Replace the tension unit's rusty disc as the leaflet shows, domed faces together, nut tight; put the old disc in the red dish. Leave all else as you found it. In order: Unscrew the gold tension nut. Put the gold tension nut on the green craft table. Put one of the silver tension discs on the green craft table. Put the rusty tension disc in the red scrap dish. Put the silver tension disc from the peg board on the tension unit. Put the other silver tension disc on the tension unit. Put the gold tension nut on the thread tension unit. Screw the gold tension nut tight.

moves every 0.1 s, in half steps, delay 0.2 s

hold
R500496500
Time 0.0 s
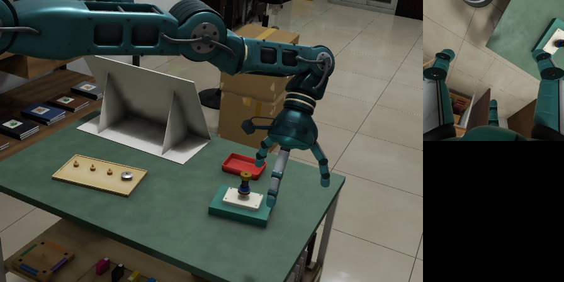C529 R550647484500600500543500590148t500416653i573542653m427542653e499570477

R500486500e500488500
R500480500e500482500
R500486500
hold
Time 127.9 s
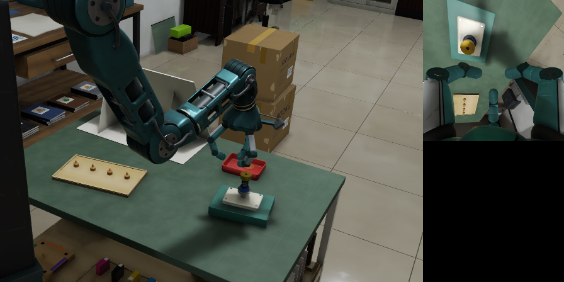C529 R528675546489598482447479418045t500469637i527515636m473515636e481634496

hold
hold
hold
hold
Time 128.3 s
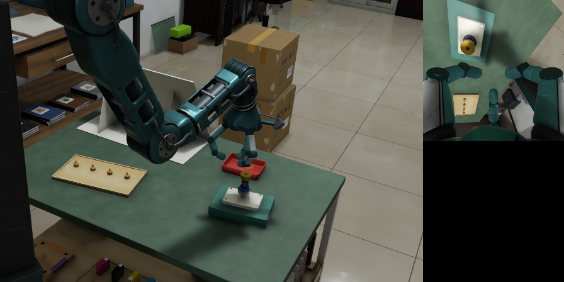C529 R528675546489598482447479418045t500469637i527515636m473515636e481634496

done
